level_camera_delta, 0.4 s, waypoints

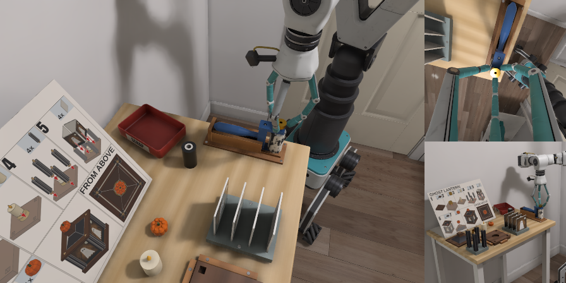R 155 487 462, 0 100 0, 53 0 85, 29, tips 0 -21 199, 18 11 200, -18 10 199. Base. Camera 598, 0 77 64, 100 0 0

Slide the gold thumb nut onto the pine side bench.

R501500500501618500501t500499500i500500500m501500500 B500500500
